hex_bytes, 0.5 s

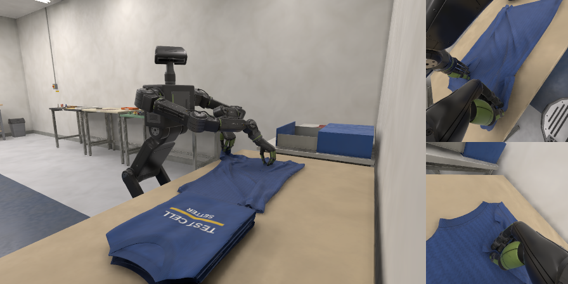R 293 384 1274, -2 100 1, 95 2 -30, 5, tips 15 35 125, 21 54 126, 4 57 125, -12 55 122, -28 60 109. L 64 335 1379, -13 98 16, -59 -21 78, 0, tips 15 -38 125, 21 -52 126, 3 -46 124, -13 -47 122, -28 -49 109. Base. Camera 1202, 0 21 98, 100 0 0

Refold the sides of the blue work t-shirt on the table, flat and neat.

7FD8417FF800800800FFF8018437FF8017BC7F68007A08047FF7BF7F57FB7B0801800800800800800800FFF800800800800800800800800800800800800800800800800800800
